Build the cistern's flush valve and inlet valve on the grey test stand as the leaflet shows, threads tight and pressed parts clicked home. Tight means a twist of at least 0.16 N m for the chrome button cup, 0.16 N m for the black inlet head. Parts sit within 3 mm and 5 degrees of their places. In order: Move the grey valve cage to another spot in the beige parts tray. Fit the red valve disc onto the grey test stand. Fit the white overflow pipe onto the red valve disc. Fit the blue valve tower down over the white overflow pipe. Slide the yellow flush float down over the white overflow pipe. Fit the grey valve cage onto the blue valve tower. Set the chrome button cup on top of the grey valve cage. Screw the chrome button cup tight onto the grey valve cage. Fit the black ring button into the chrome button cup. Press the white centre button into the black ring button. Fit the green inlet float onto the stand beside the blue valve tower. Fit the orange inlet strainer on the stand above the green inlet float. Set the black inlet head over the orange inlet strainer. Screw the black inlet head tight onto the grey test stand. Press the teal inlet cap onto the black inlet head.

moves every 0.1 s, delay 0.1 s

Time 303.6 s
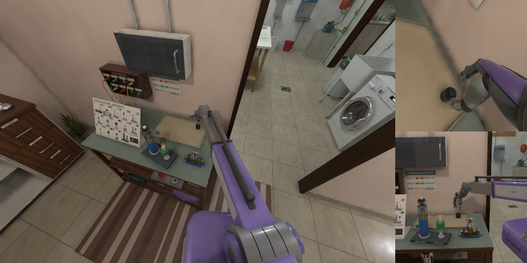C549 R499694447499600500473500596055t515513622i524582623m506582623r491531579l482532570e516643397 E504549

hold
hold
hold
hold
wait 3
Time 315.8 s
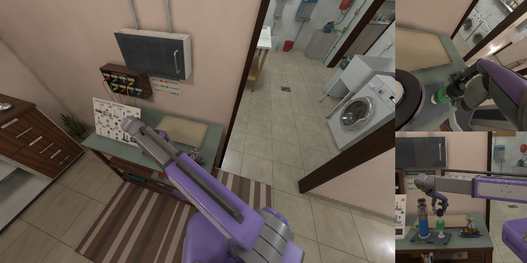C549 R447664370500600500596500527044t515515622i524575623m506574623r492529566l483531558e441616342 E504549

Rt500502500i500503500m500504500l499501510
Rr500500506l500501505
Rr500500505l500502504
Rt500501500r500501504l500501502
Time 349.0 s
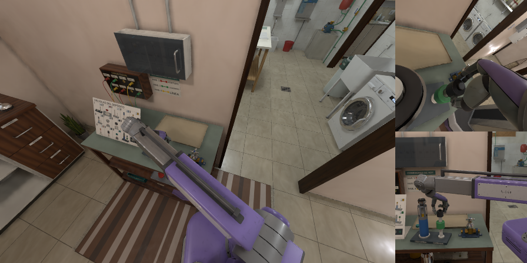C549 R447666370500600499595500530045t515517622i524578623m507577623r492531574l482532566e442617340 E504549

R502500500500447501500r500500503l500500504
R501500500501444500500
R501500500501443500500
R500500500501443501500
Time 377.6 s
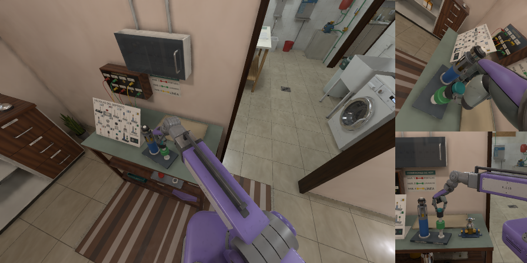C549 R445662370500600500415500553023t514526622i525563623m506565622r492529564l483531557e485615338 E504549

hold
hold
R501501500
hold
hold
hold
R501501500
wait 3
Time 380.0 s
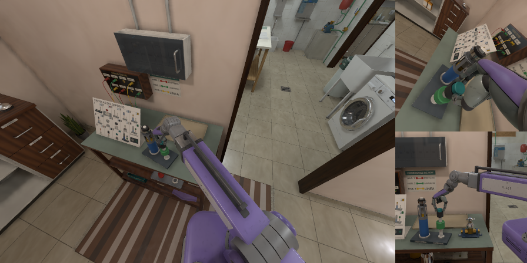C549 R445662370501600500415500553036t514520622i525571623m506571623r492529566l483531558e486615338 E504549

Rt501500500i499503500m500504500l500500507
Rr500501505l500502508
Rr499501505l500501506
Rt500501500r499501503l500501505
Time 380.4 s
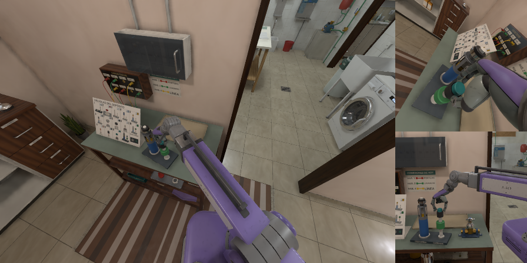C549 R445662370501600500415500553043t515518622i524576623m506576623r492530575l482531567e486615338 E504549

Rr499501502
hold
Rl500501501
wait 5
R501492500
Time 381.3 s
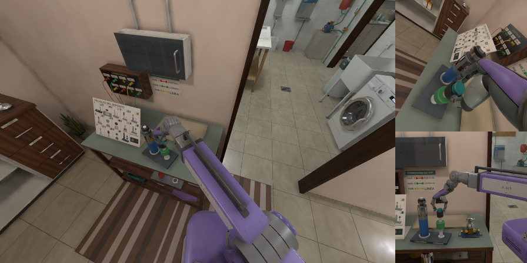C549 R445662370501600500415500553042t515519622i524576623m506576623r491532578l481532570e486615338 E504549

R502482500t500498500i500502500m500502500
R508473504502500501500t500495500i500505500m500505500
R514467507504500503500t500499500i500502500m500501500
R520463511505500504500t500497500i500503500m500503500
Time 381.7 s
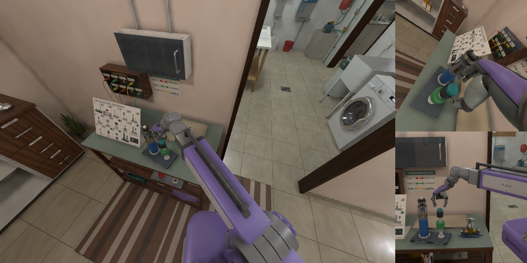C549 R448652372499600503415498553048t515516622i524579623m506580623r491532578l481532570e489607338 E504549

R523462512506500504500t500497500i500503500
R522465512506500504500t500494500i500506500m500506500
R521469511506500504500t500498500i500502500m500502500
R516476509505500503500t500496500i500504500m500504500
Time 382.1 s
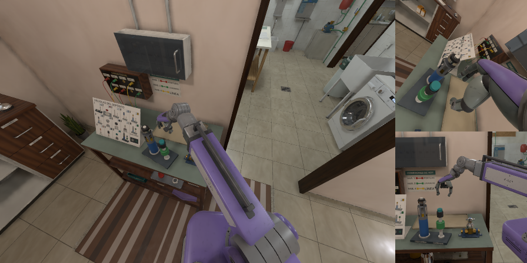C549 R456637377493599511416488553057t515512622i524584623m506583623r491532578l481532570e498597339 E504549

R512482507504500502500t500494500i500506500m500506500
R507490504t500490500i500509499m500510500
Rt500489500i500510498m500511500
Rt500489500i500510498m500511500
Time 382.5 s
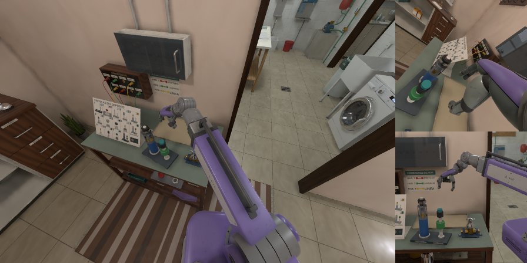C549 R459632379491599514416485552075t515503622i524593622m506593623r491532578l481532570e501594340 E504549

Rt500492500i500508498m500508500
Rt500495500
hold
hold
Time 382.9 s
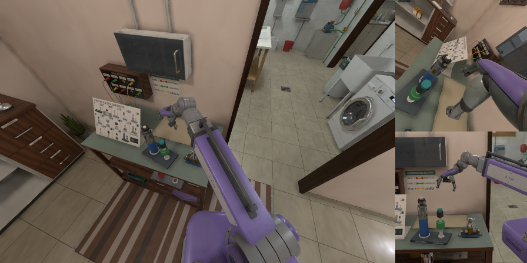C549 R459632379491599514416485552091t515495622i524600620m506601623r491532578l481532570e501594339 E504549

hold
hold
hold
hold
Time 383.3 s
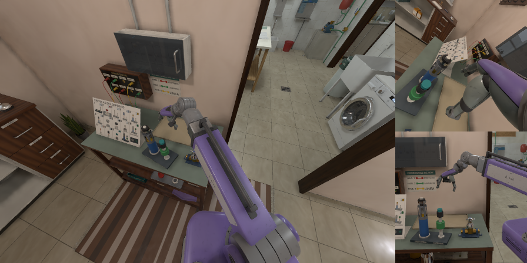C549 R459632379491599514416485552091t515495622i524600620m506601623r491532578l481532570e501594339 E504549

hold
hold
hold
hold
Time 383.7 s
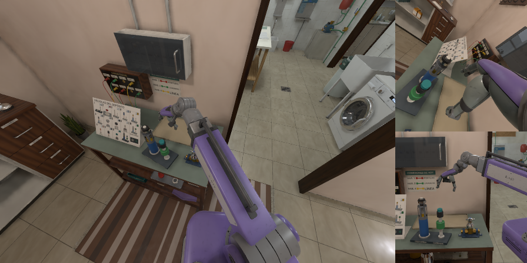C549 R459632379491599514416485552091t515495622i524600620m506601623r491532578l481532570e501594339 E504549

done
